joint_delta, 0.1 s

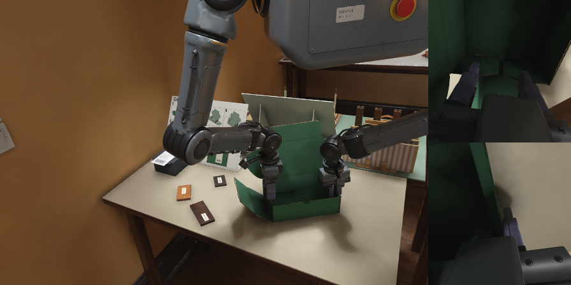R joints -13 17 -49 85 4 -68 48, 192 -108 815, 0 -8 -100, -1 -100 8, 15. L joints -8 24 -44 94 -29 -69 -19, 229 117 861, 1 1 -100, -100 7 -1, 62. Torso joints 693. Base. Camera -652 327 1565, 88 -4 -48, -10 -99 -11

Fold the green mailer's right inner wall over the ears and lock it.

R516489484457512513502485 L500495506486493508497501 T497 B500500500
